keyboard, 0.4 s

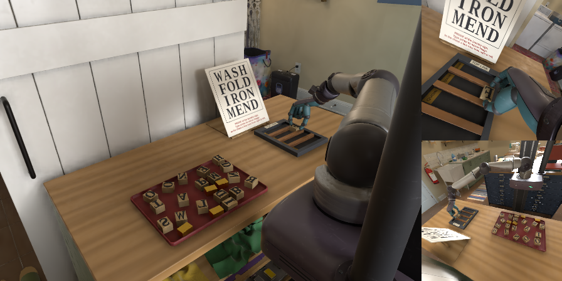R 334 601 1179, -22 96 -15, -58 0 81, 23, tips 16 21 124, 15 74 125, 6 44 73, -10 40 64, -21 39 58. Base. Camera 636, -2 49 87, 100 3 0

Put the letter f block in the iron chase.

> a3 r28 s1 q1 z8 thumb 0 -5 0 index 0 4 0
